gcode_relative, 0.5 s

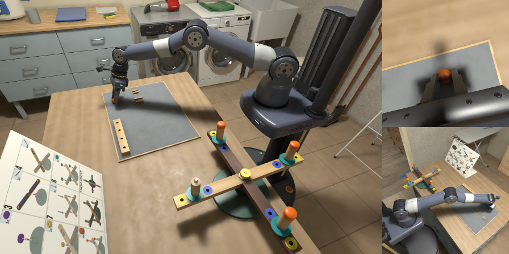R 740 -297 28, 35 4 -94, 9 -100 -1, 28. Base. Camera 696 637 636, -26 -69 -67, -94 34 2

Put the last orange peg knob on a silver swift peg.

G91 G1 X-2.9 Y10.6 Z22.1 A0.0 B0.1 C0.8 S0.5
